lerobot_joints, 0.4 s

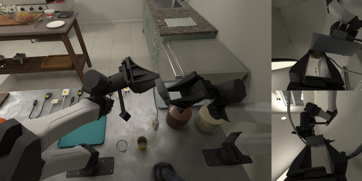R joints 34 -25 158 -83 31 21, 194 -21 285, -16 93 33, -97 -8 -24, 44. L joints 33 -26 146 -65 40 103, 196 23 365, 2 -93 36, 27 -34 -90, 34. Camera -93 99 640, 67 -3 -74, -7 -100 -3
{"right_j1.pos": 34.4, "right_j2.pos": -25.3, "right_j3.pos": 157.8, "right_j4.pos": -82.5, "right_j5.pos": 30.7, "right_j6.pos": 21.0, "right_grip.pos": 58, "left_j1.pos": 32.9, "left_j2.pos": -25.6, "left_j3.pos": 145.7, "left_j4.pos": -64.9, "left_j5.pos": 39.5, "left_j6.pos": 102.6, "left_grip.pos": 46}

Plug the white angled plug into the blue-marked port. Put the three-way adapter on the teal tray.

{"right_j1.pos": 34.2, "right_j2.pos": -25.0, "right_j3.pos": 157.8, "right_j4.pos": -83.6, "right_j5.pos": 30.7, "right_j6.pos": 22.1, "right_grip.pos": 45, "left_j1.pos": 33.3, "left_j2.pos": -25.5, "left_j3.pos": 145.7, "left_j4.pos": -65.1, "left_j5.pos": 40.2, "left_j6.pos": 102.6, "left_grip.pos": 33}
